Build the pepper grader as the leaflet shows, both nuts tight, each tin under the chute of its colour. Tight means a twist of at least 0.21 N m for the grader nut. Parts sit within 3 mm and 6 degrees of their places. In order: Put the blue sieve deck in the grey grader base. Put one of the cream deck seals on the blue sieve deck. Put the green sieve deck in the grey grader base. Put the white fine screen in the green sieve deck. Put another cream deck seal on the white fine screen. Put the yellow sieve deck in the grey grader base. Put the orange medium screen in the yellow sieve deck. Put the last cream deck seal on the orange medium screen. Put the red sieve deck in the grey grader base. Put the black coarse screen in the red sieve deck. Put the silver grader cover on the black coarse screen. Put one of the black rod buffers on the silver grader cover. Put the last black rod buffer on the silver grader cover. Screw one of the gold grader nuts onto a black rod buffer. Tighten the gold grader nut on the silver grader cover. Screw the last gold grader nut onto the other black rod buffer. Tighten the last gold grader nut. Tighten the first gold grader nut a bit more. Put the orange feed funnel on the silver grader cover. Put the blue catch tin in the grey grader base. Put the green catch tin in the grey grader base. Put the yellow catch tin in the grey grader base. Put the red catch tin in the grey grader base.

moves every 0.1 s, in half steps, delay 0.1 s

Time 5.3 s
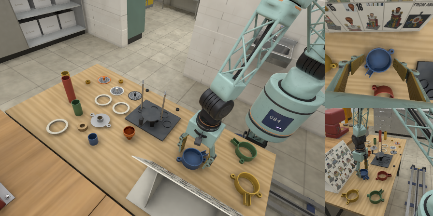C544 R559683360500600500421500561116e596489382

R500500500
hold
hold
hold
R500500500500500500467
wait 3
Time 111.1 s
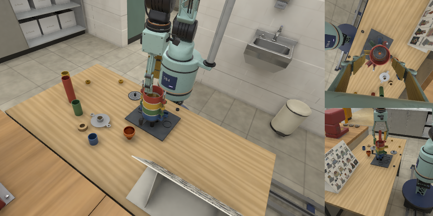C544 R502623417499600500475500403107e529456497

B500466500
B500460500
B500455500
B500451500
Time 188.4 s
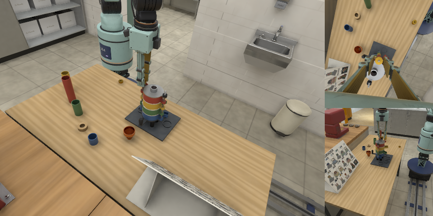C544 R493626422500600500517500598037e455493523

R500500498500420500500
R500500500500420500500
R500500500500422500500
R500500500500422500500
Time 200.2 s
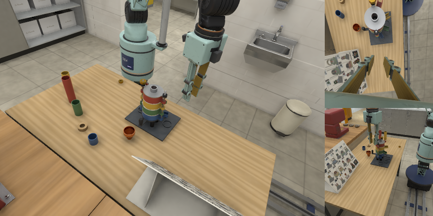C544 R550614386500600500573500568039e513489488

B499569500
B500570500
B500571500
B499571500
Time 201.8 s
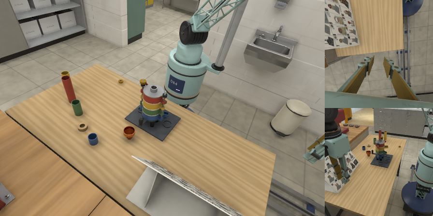C544 R644614327500600500573500568039e607490430

B499538500
B500534500
B500529500
B500524500
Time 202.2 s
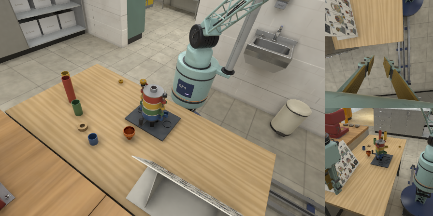C544 R658614318500600500573500568039e620490422

B500519500
B500514500
B500508500
hold
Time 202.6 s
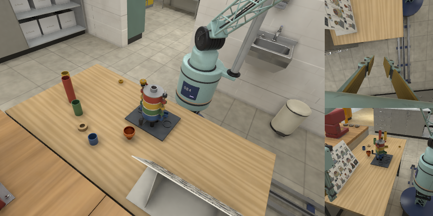C544 R664614314500600500573500568039e625490418

hold
hold
hold
hold
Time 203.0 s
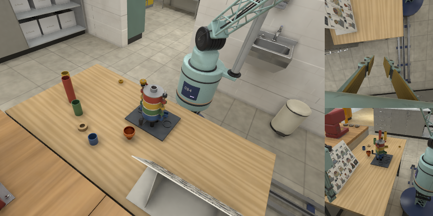C544 R664614314500600500573500568039e625490418

R487500505500496500509
R470498513500492500500
R444496523500486500500
R420494533500480500500
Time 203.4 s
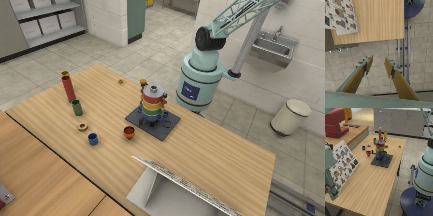C544 R658614317500600500569501573048e622486421

R399494540500474500500
R385492545500472500500
R382492548502470501500
R382492550502470501500
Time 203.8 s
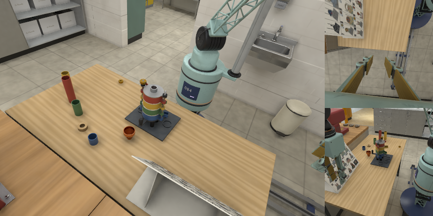C544 R634613326501600499552501585048e609476430

R382492548502470501500
R380492551503470503500
R382494550503470503500
R385494552503470503500
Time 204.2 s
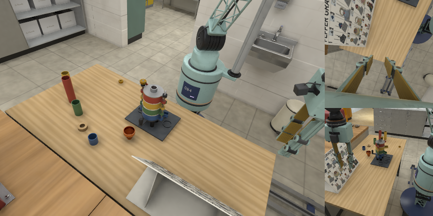C544 R609611337502600499531501595048e596469440

R386494556503470505500
R389494561503468505500
R392496566501468504500
R393496568501468504500
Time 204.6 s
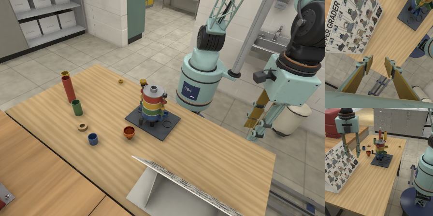C544 R585610349502600498508502600048e585463451

R396498572503468505500
R396498572503470505500
R394498572503470503500
R394496572503468503500
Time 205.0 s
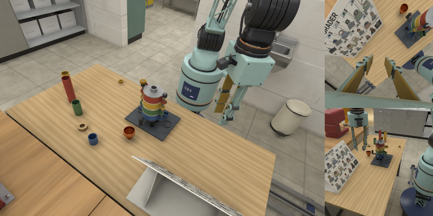C544 R562610365502600498484502599048e577458462

R396498572503468505500
R396498574503468505500
R399496575503470505500
R399498579503470505500
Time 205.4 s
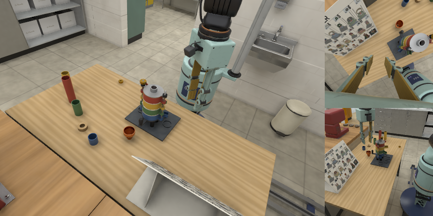C544 R539609380502600498461503592048e570456473

R405498584503468505500
R410500589505468505500
R413500592505468505500
R413500594503468505500
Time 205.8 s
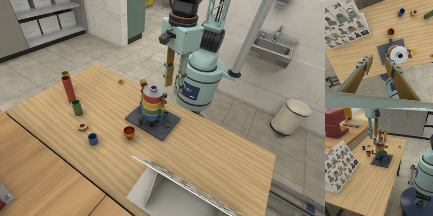C544 R520609399503600498440503580048e565453483

R414500596503468505500
R413500594506470507500
R413500594506470507500
R414500596505468505500
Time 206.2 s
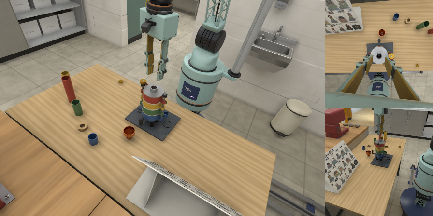C544 R501609419502600497423503563048e561452492

R419500599505468505500
R423506600505470505500
R431524600505472505500
R437548599507472504500
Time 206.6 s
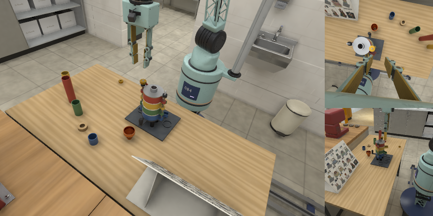C544 R485611441503600497410504544048e556452498

R444564593508474506500
R448572592506476507500
R449574590505476505500
R449576590505476505500
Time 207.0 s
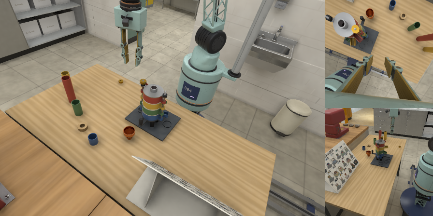C544 R473626461502600497403503525048e543455499

R447576590505476505500
R450576592505476505500
R449576590505476505500
R451576588505476505500
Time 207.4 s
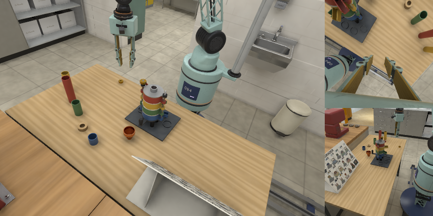C544 R462642480502600497400502507048e525461502

R454574583505478505500
R460570573505482505500
R472558554505488505500
R480548536505492505500
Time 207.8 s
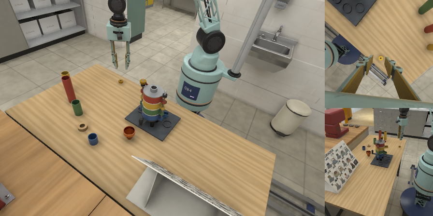C544 R454657495502600497400502493048e508468507

R488536517
R494526508505498503500
R497516503
R498510500
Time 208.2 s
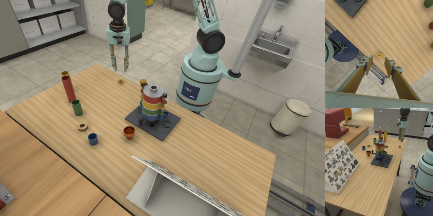C544 R452663498501600499400501491048e502472507

hold
hold
R500500500500500500500
R500502500
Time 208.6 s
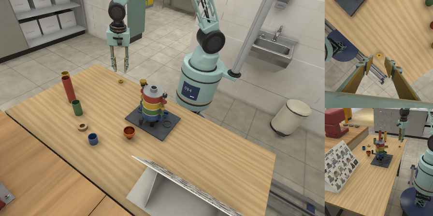C544 R452663498500600500400500491048e502472506

hold
hold
R500514500
R498532500
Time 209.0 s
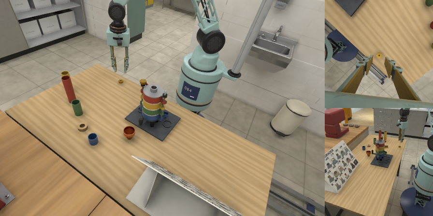C544 R452665498500600500400500491048e500473506

R498556500
R498568500
R498570500
R500558500
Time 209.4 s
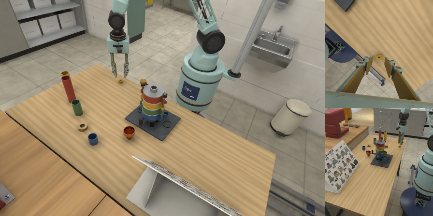C544 R452678498501600500400501491048e488482504

R502540500
R502528500
R500516500
R500508500
